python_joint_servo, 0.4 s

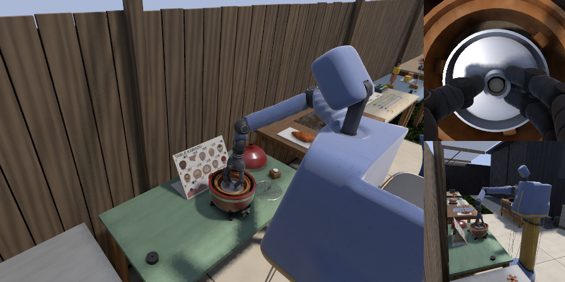R joints 86 49 -109 112 -64 -7 141, 648 -238 183, -2 14 -99, 98 18 0, 21, tips 0 -22 176, 15 20 178, -15 23 178. Torso joints 864. Base. Camera -162 720 1211, 62 -59 -51, -68 -74 3
arm.servo_j([1.492, 0.857, -1.896, 1.963, -1.121, -0.114, 2.458])
arm.gripper.move(0.021)
arm.move_thumb(0.000, -0.022, 0.176)
arm.move_index(0.015, 0.020, 0.178)
arm.move_middle(-0.015, 0.023, 0.178)
torso.move(0.864)
base.move(0.000, 0.000, 0.000)

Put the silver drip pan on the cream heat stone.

arm.servo_j([1.488, 0.857, -1.897, 1.962, -1.117, -0.120, 2.455])
arm.gripper.move(0.026)
arm.move_thumb(0.000, -0.025, 0.176)
arm.move_index(0.015, 0.023, 0.178)
arm.move_middle(-0.015, 0.025, 0.178)
base.move(0.000, 0.000, 0.001)
